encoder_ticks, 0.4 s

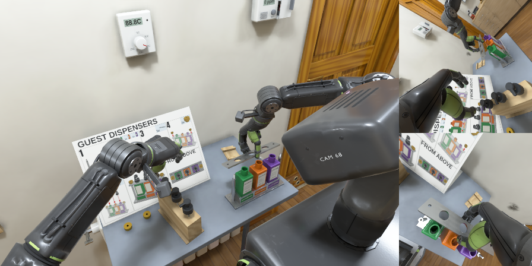R joints 115 47 -108 111 91 -76 63, 443 -171 1057, -35 1 -94, 94 2 -35, 37, tips 15 21 124, 24 73 125, 6 73 125, -10 43 56, -22 42 51. L joints 87 64 -64 125 91 -57 -14, 442 144 1149, 42 -8 -90, -29 93 -21, 58, tips 15 -10 124, 24 -83 126, 6 -83 125, -10 -40 66, -21 -39 59. Torso joints 450. Base. Camera -63 295 1625, 73 -37 -58, -48 -87 -4
3351,2580,823,3315,3085,1185,2762,37,15,21,124,24,73,125,6,73,125,-10,43,56,-22,42,51,3033,2778,1318,3469,3080,1404,1885,58,15,-10,124,24,-83,126,6,-83,125,-10,-40,66,-21,-39,59,450,0,0,2048

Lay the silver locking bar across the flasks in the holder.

3354,2596,824,3352,3079,1179,2789,23,20,63,107,21,50,118,5,52,117,-10,43,55,-21,41,51,3033,2779,1318,3471,3080,1404,1886,58,15,-10,124,24,-83,126,6,-83,125,-10,-40,66,-21,-40,59,450,0,0,2048
